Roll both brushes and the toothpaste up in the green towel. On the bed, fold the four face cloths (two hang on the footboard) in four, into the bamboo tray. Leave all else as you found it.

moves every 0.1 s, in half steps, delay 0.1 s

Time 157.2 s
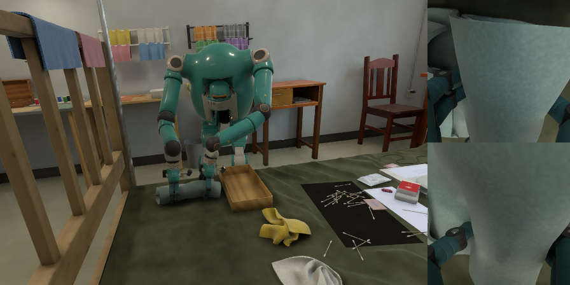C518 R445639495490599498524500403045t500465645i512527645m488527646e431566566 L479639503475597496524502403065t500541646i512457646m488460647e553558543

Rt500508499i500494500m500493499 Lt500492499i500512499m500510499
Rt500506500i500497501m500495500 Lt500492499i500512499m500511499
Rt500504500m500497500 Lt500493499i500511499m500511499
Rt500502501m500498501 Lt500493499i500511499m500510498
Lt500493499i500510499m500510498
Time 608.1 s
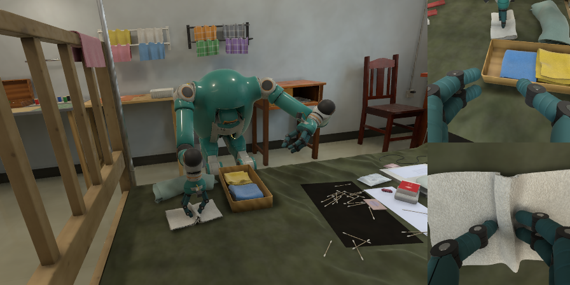C518 R474639465498600499406498465022t500489646i512528647m488528647e457602535 L573587497426561472471509595042t500530646i512471647m488471647e631583579

Ri500491499
Rm500494499
hold
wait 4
Rt500506500i500494500m500494500
hold
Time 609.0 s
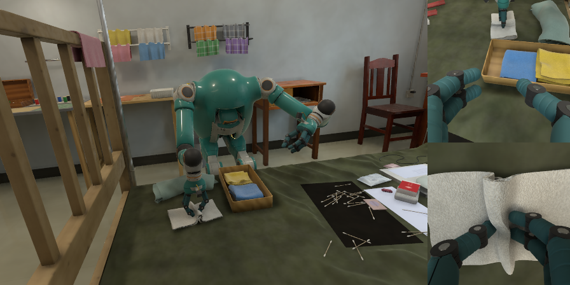C518 R474639465498600499406498465014t500489646i512520647m488520647e457602535 L573586497426561472471509595042t500530646i512471647m488471647e631583579

Rt500507499m500494499
Rt500502499i500493499m500492499
Rt500505498i500496499m500495499
Rt500509496i500493497m500493497
Rt500513494i500490496m500490496
Rt500514493i500489496m500489496
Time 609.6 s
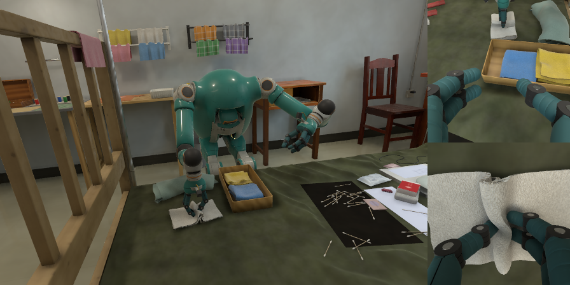C518 R474639465499600499406498465007t500493646i512517647m488517647e457602535 L573587497426561472471509595042t500530646i512471647m488471647e631583579

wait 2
R500494500
R500480500498500500500
R499460496496500499500e482492490
R499444494493498497500e440478478
R499440496493496497500e417468472
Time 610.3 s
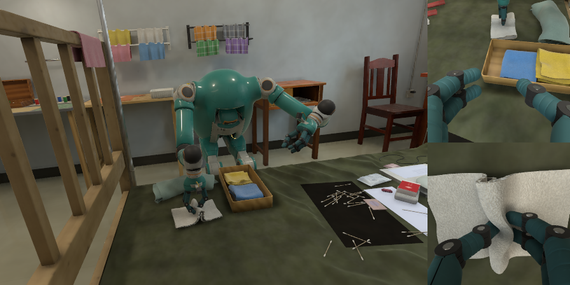C518 R474633465499600497406498465005t500493646i512516647m488517647e452600532 L573587497426561472471508595042t500530646i512471647m488471647e631583579

R502440502495492497500e423462473
R507438503495484497500e435460473
R509436505493478497500e444458476
R511438508493474497500e452460479
R516440512493472497500e463462481
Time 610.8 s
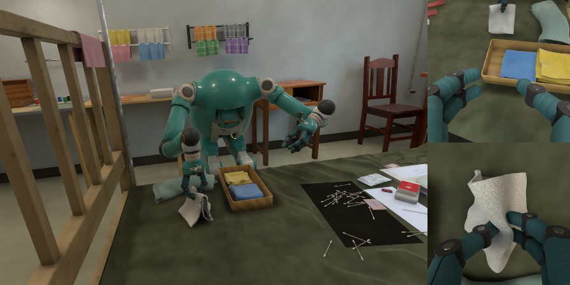C518 R476617465502600491412497453005t500494645i512516647m488516647e435589525 L573586497426561472471508595042t500530646i512471647m488471647e631583579

R518450514494472499500e474468486
R520458513494472499500e482474486
R524466515496470501500e490476485
R531470520498468502500e496476484
R540472522498468502500e495468481
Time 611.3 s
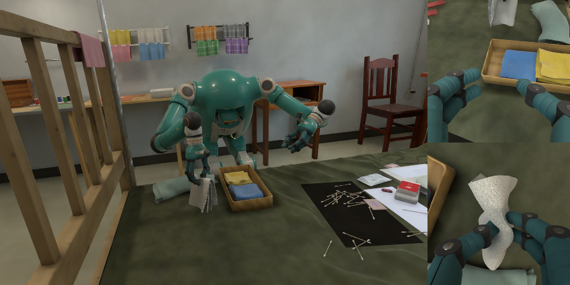C518 R481605469505599487428494431005t500494645i512516647m488516647e431582521 L573587497426561472471508595042t500530646i512471647m488471647e631583579

R546476528498468502500e493462477
R549478531498468502500e495458477
R551482533500468502500e499456476
R552486535500468502500e503456477
R552488537500468502500e505458477
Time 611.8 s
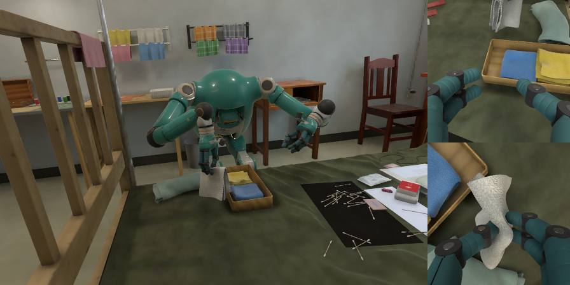C518 R494599478506599487452492413004t500494645i512516647m488516647e430571515 L573586497426561472471509595042t500530646i512471647m488471647e631583579

R546492538500470502500e509466480
R542496536500472502500e514472482
R542500536503474504500e518474483
R540500539503474504500e522474485
R541500543503474504500e524474484
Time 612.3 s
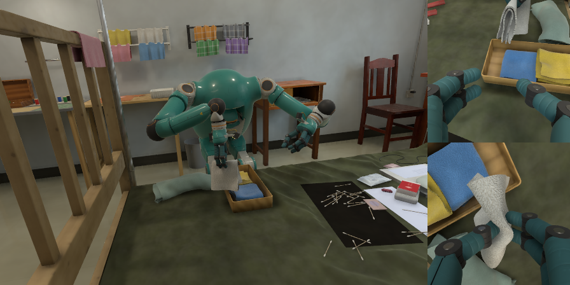C518 R506598488506599490476491403004t500494645i512516647m488516647e434562510 L573586497426561472471509595042t500530646i512471647m488471647e631583579

R539502543505476503500e526474484
R539502545505476503500e526468482
R537500545503476506500e528462482
R535502545503476506500e532472485
R535502547503476504500e532472487
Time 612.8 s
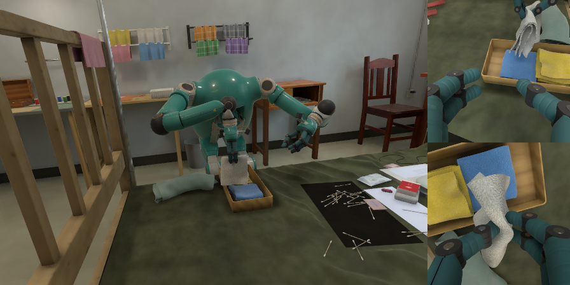C518 R516598500503600493499493400004t500494645i512516647m488516647e442554505 L573587497426561472471508595042t500530646i512471647m488471647e631583579

R531504546505478503500e533484491
R526502543503480504500
R521504533503484504500
R513504520502488502500
R507502509
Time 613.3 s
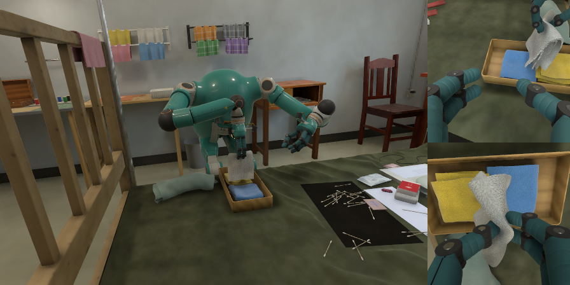C518 R523599511500600496517496402004t500494645i512516647m488515647e450553504 L573587497426561472471509595042t500530646i512471647m488471647e631583579

R503500504
hold
hold
hold
hold
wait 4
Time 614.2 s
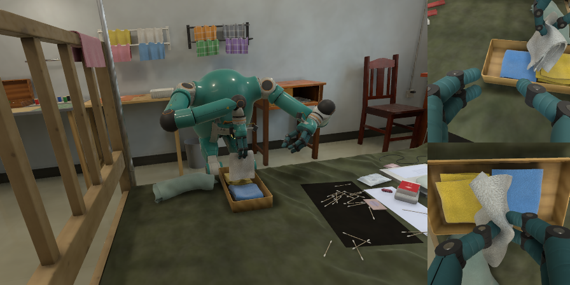C518 R524599512501600497519497402004t500494645i512516647m488515647e450553504 L573587497426561472471509595042t500530646i512471647m488471647e631583579

hold
R499508506504500501500
R500516512510500503500
R500526514517498504500
R501530510521498503500
R502532500519500503500
R503530490517500504500
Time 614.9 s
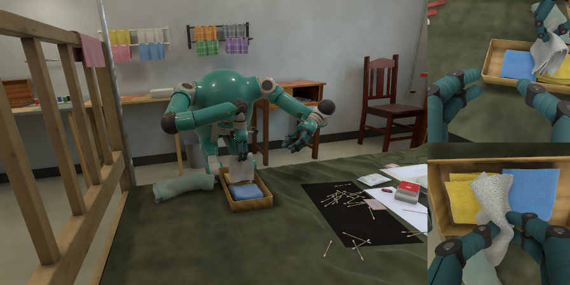C518 R523605515498600510519510402004t500494645i512516647m488515647e451558505 L573587497426561472471509595042t500530646i512471647m488471647e631583579

R505528477514500502500
R505526467512500502500
R507522463510500503500
R507520465508500501500
R507518465506500501500
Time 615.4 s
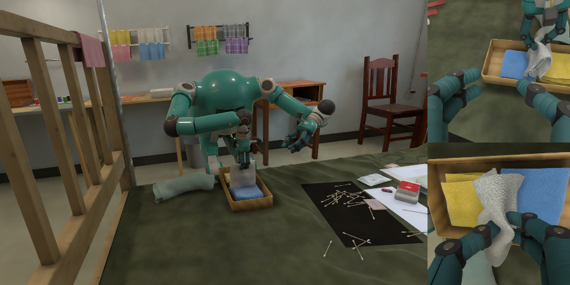C518 R525612507496598522518522404004t500494645i512515646m488515646e454560506 L573587497426561472471509595042t500530646i512471647m488471647e631583579

R505518465506500501500
R505518465506498501500
R507518467506498501500
R507518467504500501500
R505520467
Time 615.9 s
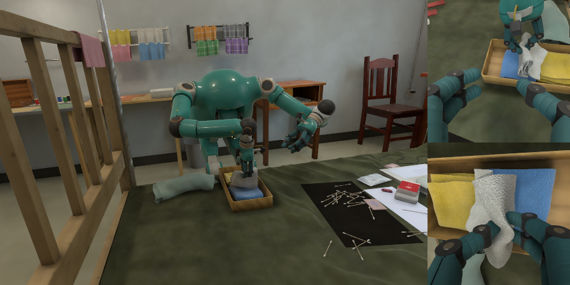C518 R527617498494596528518529406004t500494645i512515646m488515646e460561506 L573587497426561472471509595042t500530646i512471647m488471647e631583579

R505522467502500500500
R505524467
R506524469
R506524471
R506522475498500500500
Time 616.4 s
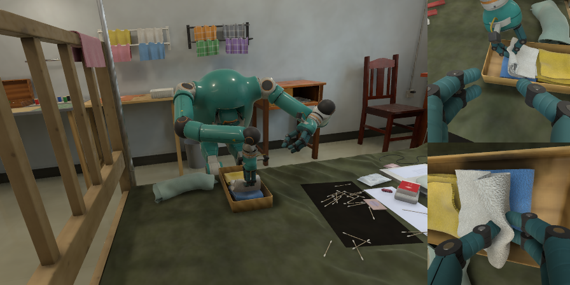C518 R528623489494595529518530406004t500494645i512515646m488515646e466562507 L573587497426561472471509595042t500530646i512471647m488471647e631583579

R505522477496500501500
R502518484496500499500
R501512490
R501506494
hold
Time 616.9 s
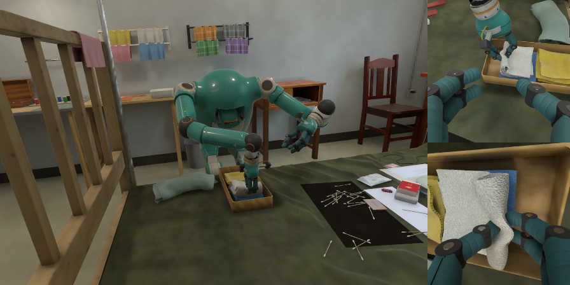C518 R529628485495596528518528406004t500494645i512515646m488515646e469563507 L573587497426561472471509595042t500530646i512471647m488471647e631583579

hold
hold
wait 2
R500500498498500500500t500510495i500493497m500493497
R501500496t500499498i500499499m500499499
R501500494498500500500t500486500i500506500m500506500
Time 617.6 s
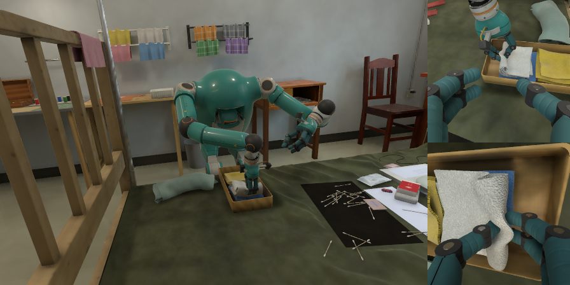C518 R529628484495596526518527405005t500493645i512516646m488516646e469563507 L573587497426561472471509595042t500530646i512471647m488471647e631583579

R501500494498500500500t500482500i500508500m500508500
R501500494496500499500t500482500i500508500m500509500
R501498496t500490500m500505500
R501500496498500500500t500497500i500502500m500502500
R501500494498500500500
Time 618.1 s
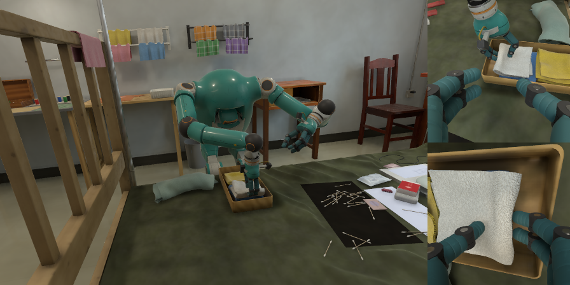C518 R530628483495597524518525405033t500474645i512524646m488524646e469562507 L573587497426561472471509595042t500530646i512471647m488471647e631583579

R501500494496500499500
hold
R500500498
hold
hold
hold
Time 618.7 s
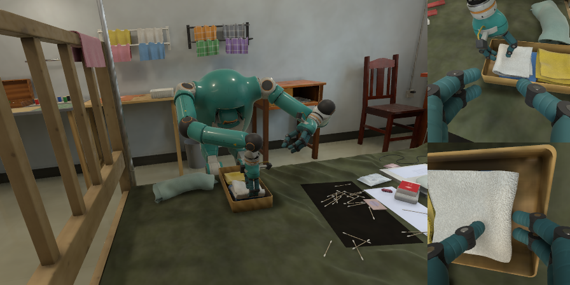C518 R530628482496597522518523404033t500475645i512524646m488524646e469562507 L573587497426561472471509595042t500530646i512471647m488471647e631583579

R503492493496500501500
R504484489494500499500
R502474486490500497500e489478492
R500464486488500498500
R497456490486500498500
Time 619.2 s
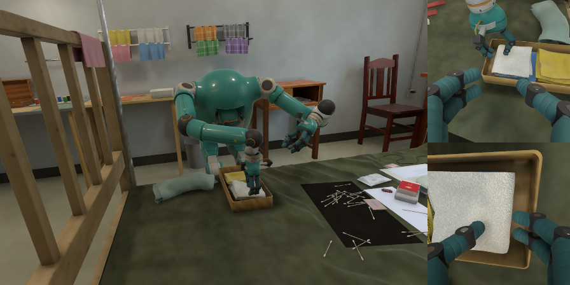C518 R530623479497599515518516403033t500475645i512524646m488524646e467558506 L573586497426561472471509595042t500530646i512471647m488471647e631583579

R495454497485500496500
R494454499485500496500
R492458501486500498500
R489460506488500498500
R485460508488500498500
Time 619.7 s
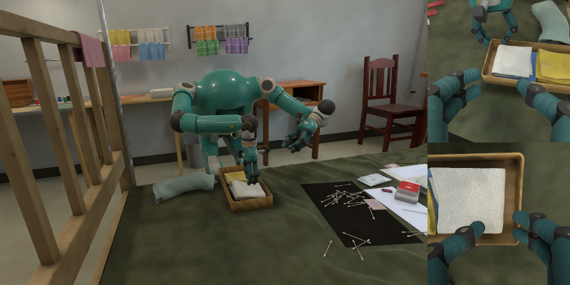C518 R529612478499600503519503402033t500475645i512524646m488524646e461554504 L573587497426561472471509595042t500530646i512471647m488471647e631583580

R484462513488500498500
R482464517488500498500
R477466520488500498500
R475466522488500498500
R475470524490500497500e464482501
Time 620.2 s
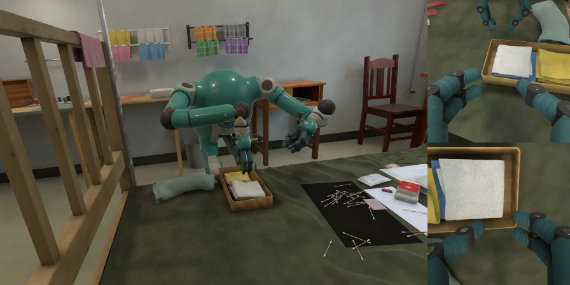C518 R523601483502599489519489402033t500475645i512524646m488524646e449550503 L573587497426561472471508595042t500530646i512471647m488471647e631583580

R477476524490500499500e468482501
R483482519492500499500
R488488512
R493492507498500500500
hold
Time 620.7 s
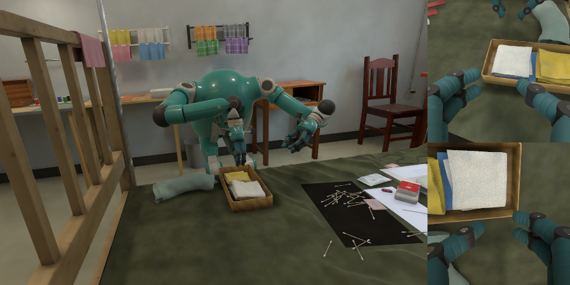C518 R519596487503598483519483403033t500475645i512524646m488524646e443547504 L573586497426561472471508595042t500530646i512471647m488471647e631583579

R500500500500500500500
hold
R502500498 L500498498t500496500i500504500m500505500
R501496492494500499500 L501492494494500501500t500495500i500505500
R499490482485498496500 L504482487486500502500t500498500i500501500m500501500
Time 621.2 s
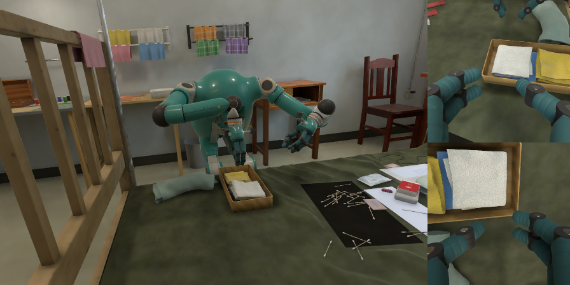C518 R519596486503598481518481404033t500475645i512524646m488524646e443547504 L573586496426560471471510595036t500527646i512473647m488474647e631583579

R500482470477498495500 L505470479476502503500t500493498i500505499m500506499
R501474464471498494500 L506460471470504504500t500499500i500502500m500501500
R502470461467498493500 L508456469466504505500t500494499i500505499m500505499
R503466465465498493500 L508456471464502505500t500502501i500500501m500499500
R506464471465498493500 L508456473466502505500
